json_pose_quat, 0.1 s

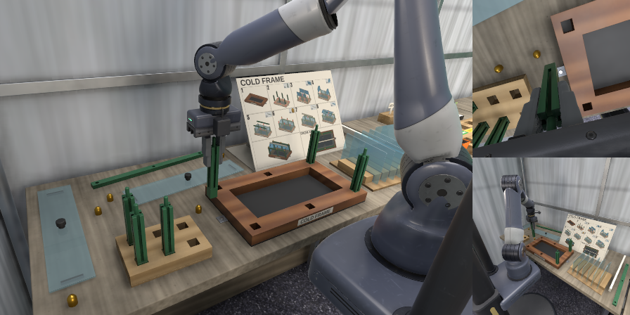R 420 252 157, 0 0 -100, -2 -100 0, 19. Base. Camera -154 569 504, 74 -49 -46, -53 -85 6
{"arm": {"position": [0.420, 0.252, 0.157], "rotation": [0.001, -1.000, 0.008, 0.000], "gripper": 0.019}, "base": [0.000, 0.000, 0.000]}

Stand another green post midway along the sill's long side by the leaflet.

{"arm": {"position": [0.433, 0.203, 0.158], "rotation": [0.000, -1.000, 0.003, 0.000], "gripper": 0.000}}
